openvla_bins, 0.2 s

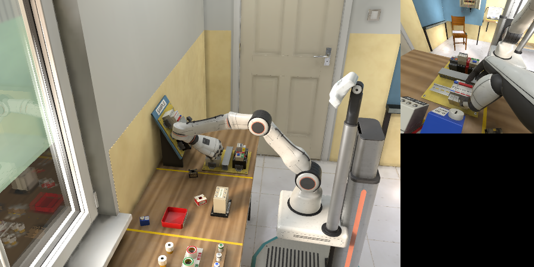R 71 112 2115, 14 51 85, 98 7 -21, 28, tips 21 32 176, 21 100 178, 9 64 89, -15 61 79, -31 60 72. Camera 1215, -3 -87 -49

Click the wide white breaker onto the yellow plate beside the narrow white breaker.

127 117 121 127 122 126 74 128 125 128 128 132 128 128 127 135 129 126 131 128 126 132
